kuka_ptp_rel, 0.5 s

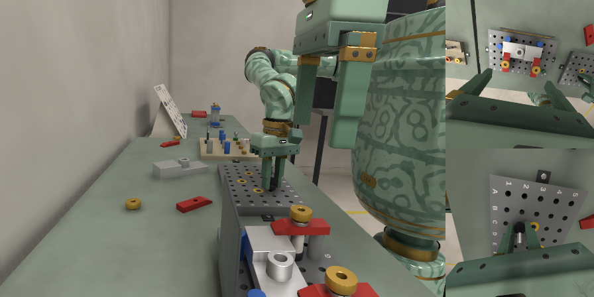R joints 97 14 -106 107 110 -89 9, 390 -10 27, 0 0 -100, 93 37 0, 23. L joints 116 61 -92 109 146 -124 87, 445 307 224, -1 0 -100, -8 -100 0, 110. Torso joints 312. Base. Camera 582 597 269, -11 -96 -25, -99 10 6

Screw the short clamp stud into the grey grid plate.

R: PTP_REL {A1 6.27, A2 -2.19, A3 -6.76, A4 -0.12, A5 1.23, A6 8.70, A7 56.45}
R: GRIP(0.0)
L: PTP_REL {A1 -0.01, A2 -0.06, A3 -0.01, A4 -0.06, A5 -0.01, A6 0.00, A7 0.00}
